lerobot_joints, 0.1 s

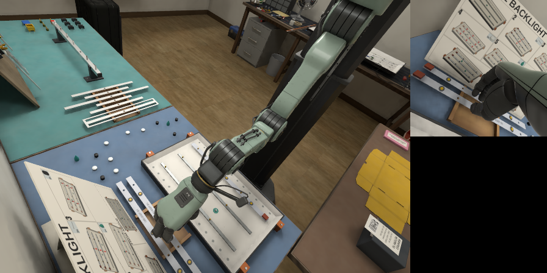R joints -1 28 83 -7 -72 10, 772 4 862, 4 -1 -100, 98 -17 4, 14, tips 19 39 149, 31 73 150, 8 73 150, -13 48 80. Torso joints 622. Base. Camera 975 104 1469, -63 -32 -70, -63 74 23
{"j1.pos": -0.7, "j2.pos": 28.3, "j3.pos": 83.1, "j4.pos": -6.9, "j5.pos": -72.4, "j6.pos": 10.2, "grip.pos": 12, "thumb_x.pos": 19.0, "thumb_y.pos": 39.4, "thumb_z.pos": 148.9, "index_x.pos": 30.7, "index_y.pos": 73.0, "index_z.pos": 150.3, "middle_x.pos": 7.9, "middle_y.pos": 72.8, "middle_z.pos": 150.3, "ring_x.pos": -13.4, "ring_y.pos": 48.4, "ring_z.pos": 79.5, "t1.pos": 622.5, "forward.pos": 0.0, "left.pos": 0.0, "turn_left.pos": 0.0}

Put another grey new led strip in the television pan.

{"j1.pos": -0.7, "j2.pos": 28.1, "j3.pos": 82.8, "j4.pos": -7.0, "j5.pos": -71.4, "j6.pos": 10.4, "grip.pos": 12, "thumb_x.pos": 19.1, "thumb_y.pos": 39.2, "thumb_z.pos": 149.1, "index_x.pos": 30.7, "index_y.pos": 73.1, "index_z.pos": 150.3, "middle_x.pos": 7.9, "middle_y.pos": 72.0, "middle_z.pos": 150.3, "ring_x.pos": -13.4, "ring_y.pos": 48.7, "ring_z.pos": 79.0, "t1.pos": 622.5, "forward.pos": -0.2, "left.pos": 0.0, "turn_left.pos": 0.0}
